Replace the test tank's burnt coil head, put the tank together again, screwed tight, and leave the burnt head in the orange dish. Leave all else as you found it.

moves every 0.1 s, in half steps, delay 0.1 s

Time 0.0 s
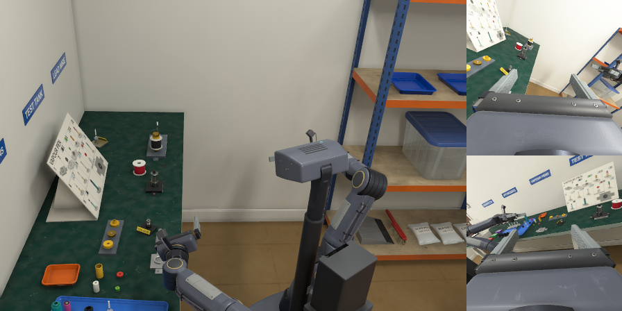C530 R548719626406507466469528591110e618701570 L464731545495507600592461508110e522720431

hold
R500498500 L500498500
R500490500e500490500 L500490500e500492500
R500480500e500480500 L500480500e500480500
R501472498e500470500 L501472498e500470500
R501464498e500462500 L501464498e500462500
R498454499e503456499 L499454497e500456500
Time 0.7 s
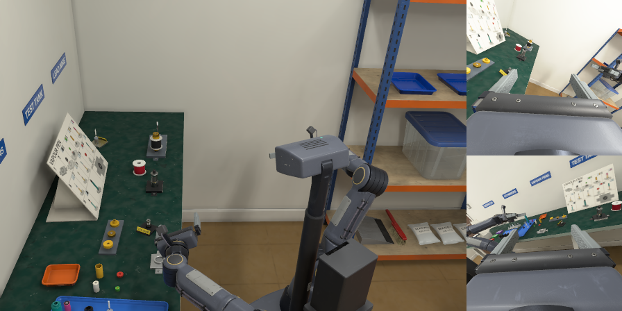C530 R548714626406507466469528591110e618698570 L464726545495507600592461508110e522717431

R498446499e503454499 L498446499e502452501
R498444499e504456497 L500444500e503454504
R501448498e503458499 L500448500e502454501
R501454498e500458500 L498456499e500456500
R501456498e500456500 L498456499e500456500
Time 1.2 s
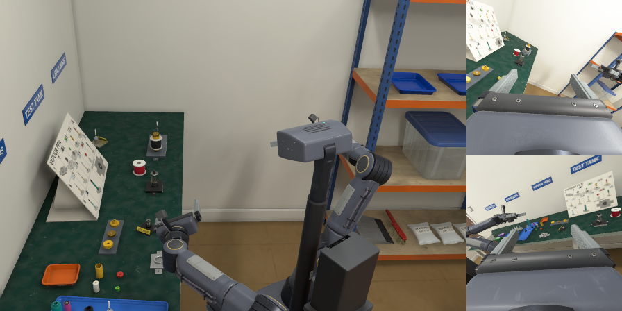C530 R548701626406507466470528591110e619687570 L464713545495507600592461508110e523705432

R500454500e500456500 L500454500e500456500
R500458500e500456500 L501458498e500458500
R498456499e500456500 L501456498e500458500
R498456499e500456500 L500458500e498456499
R500454500e500456500 L498454499e500454500
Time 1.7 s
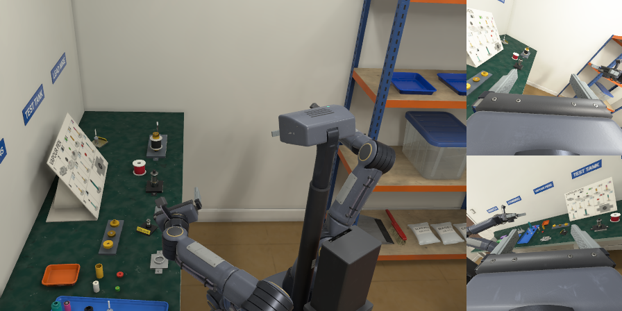C530 R548690626406507466469528591110e619676570 L464702545495507600592461508110e523694431

R501456498e500456500 L498456499e500456500
R501458498e500458500 L498458499e500458500
R498460499e500458500 L500460500e498460499
R498458499e500458500 L501458498e500458500
R500454500e500456500 L501454498e502456501
